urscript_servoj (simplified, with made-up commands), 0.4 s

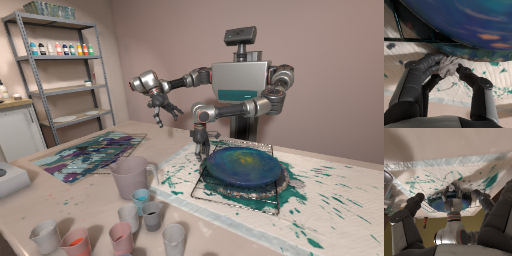R joints 73 44 -61 81 -84 90 37, 608 -215 185, 2 42 -91, -100 6 0, 99, tips 0 -59 145, 23 104 128, 0 58 146, -23 104 128. L joints 76 3 -84 56 -105 87 60, 604 -32 21, -1 0 -100, 99 12 -1, 27, tips 0 23 145, 23 -15 146, 0 -22 147, -23 -9 147. Torso joints 599. Base. Camera 1341 347 466, -82 -47 -33, -49 87 -4
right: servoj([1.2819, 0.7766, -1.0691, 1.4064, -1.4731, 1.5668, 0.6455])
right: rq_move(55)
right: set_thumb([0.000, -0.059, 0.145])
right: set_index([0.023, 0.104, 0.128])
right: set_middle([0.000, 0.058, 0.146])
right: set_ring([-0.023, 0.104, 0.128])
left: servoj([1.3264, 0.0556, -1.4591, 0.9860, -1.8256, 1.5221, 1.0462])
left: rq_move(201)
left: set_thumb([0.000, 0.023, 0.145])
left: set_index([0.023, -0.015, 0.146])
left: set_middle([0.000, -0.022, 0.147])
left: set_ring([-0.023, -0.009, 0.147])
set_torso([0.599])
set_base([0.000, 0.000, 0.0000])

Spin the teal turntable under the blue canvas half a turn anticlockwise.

right: servoj([1.2814, 0.7775, -1.0687, 1.4085, -1.4728, 1.5662, 0.6464])
right: set_index([0.023, 0.103, 0.128])
right: set_middle([0.000, 0.058, 0.147])
right: set_ring([-0.023, 0.103, 0.128])
left: servoj([1.3320, 0.0365, -1.4526, 0.9327, -1.8249, 1.5207, 1.0553])
left: rq_move(231)
left: set_thumb([0.000, 0.019, 0.144])
left: set_index([0.023, -0.011, 0.145])
left: set_middle([0.000, -0.017, 0.146])
left: set_ring([-0.023, -0.008, 0.147])
set_base([0.000, 0.000, 0.0004])
